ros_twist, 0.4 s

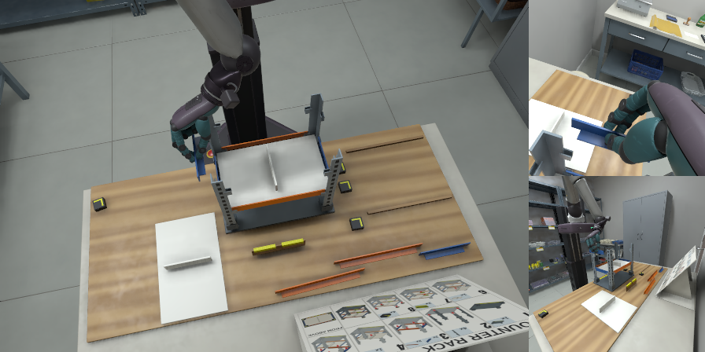R 465 -142 285, 38 -10 -92, -7 -99 8, 0, tips 15 39 124, 24 52 125, 6 53 125, -10 42 55, -22 42 51. Base. Camera 929 -40 992, -47 4 -88, 19 98 -5

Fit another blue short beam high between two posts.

twist: {linear: {x: -0.002, y: 0.025, z: -0.020}, angular: {x: 0.00, y: 0.00, z: 0.00}}
gripper: {position: 0.000}
thumb: {thumb_x: 0.000, thumb_y: 0.000, thumb_z: 0.000}
index: {index_x: 0.000, index_y: 0.000, index_z: 0.000}
middle: {middle_x: 0.000, middle_y: 0.000, middle_z: 0.000}
ring: {ring_x: 0.000, ring_y: 0.000, ring_z: 0.000}
little: {little_x: 0.000, little_y: 0.000, little_z: 0.000}
cmd_vel: {linear: {x: 0.000, y: 0.000}, angular: {z: 0.000}}
